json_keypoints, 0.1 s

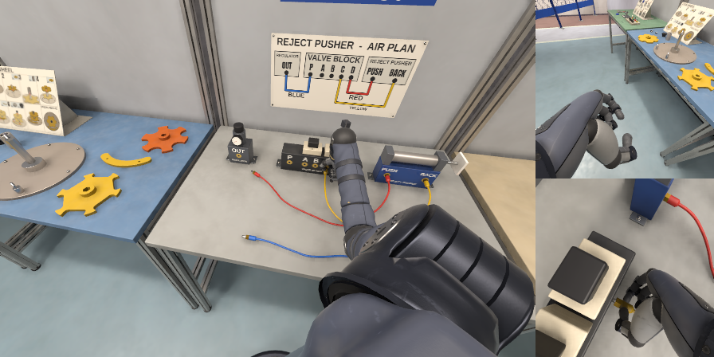R 424 -639 37, 61 11 -78, -64 -52 -57, 2, tips 17 34 106, 18 57 108, 7 45 63, -10 44 56, -22 42 51. L 437 385 238, 28 -52 -81, -82 -57 8, 14, tips 17 -26 107, 17 -68 108, 7 -43 74, -10 -40 66, -21 -39 60. Base. Head -42 45. Camera 109 -53 635, 52 -47 -71, -67 -74 0
{"right": {"points": [351.2, -652.7, 131.3, 431.5, -633.7, 43.5, 417.4, -645.1, 30.9], "thumb": [17.5, 33.9, 106.2], "index": [18.4, 57.3, 107.7], "middle": [6.6, 44.8, 62.5], "ring": [-10.0, 43.6, 55.9], "little": [-22.0, 42.2, 50.5]}, "left": {"points": [402.8, 447.3, 334.8, 422.9, 375.1, 239.5, 451.0, 394.7, 236.7], "thumb": [17.0, -26.1, 106.8], "index": [17.3, -67.8, 107.7], "middle": [6.6, -43.1, 73.7], "ring": [-10.0, -39.9, 65.8], "little": [-21.2, -38.6, 59.9]}, "base": [0.0, 0.0, 0.000], "head": [-0.736, 0.790]}

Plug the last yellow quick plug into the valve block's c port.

{"right": {"points": [355.2, -658.8, 131.3, 434.7, -640.4, 42.8, 422.0, -650.7, 31.4], "thumb": [21.5, 50.9, 97.2], "index": [22.4, 40.3, 95.7], "middle": [6.6, 44.7, 62.6], "ring": [-10.8, 43.4, 55.3], "little": [-21.6, 42.2, 50.5]}, "left": {"points": [403.4, 446.6, 334.8, 423.4, 374.4, 239.5, 451.6, 394.1, 236.6], "thumb": [17.0, -25.9, 107.0], "middle": [6.6, -43.4, 73.4], "ring": [-10.1, -39.8, 65.8], "little": [-20.9, -38.7, 59.9]}, "base": [-0.1, 0.0, -0.001], "head": [-0.734, 0.790]}
